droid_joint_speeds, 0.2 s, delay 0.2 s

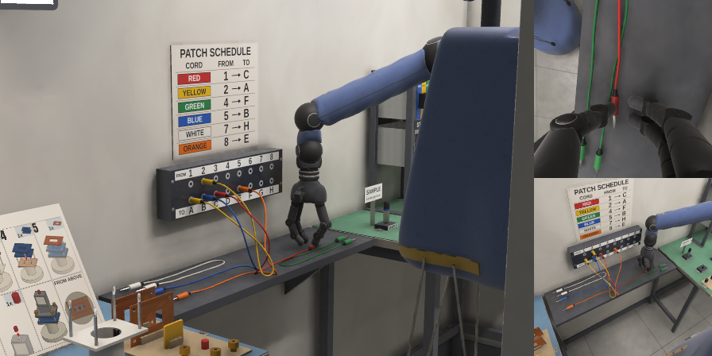R joints 101 48 -122 103 -66 2 136, 737 -357 853, -1 0 -100, 99 12 -1, 18, tips 0 -23 178, 15 18 178, -15 18 178. Torso joints 724. Base. Camera -635 1636 1481, 60 -78 -18, -79 -61 0

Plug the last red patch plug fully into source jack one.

[0.00, 0.00, 0.00, 0.00, 0.00, 0.00, 0.00, 0.85, 0.000, 0.023, -0.004, 0.000, 0.000, 0.000, 0.000, 0.000, 0.000, 0.000, 0.000, 0.000, 0.00]
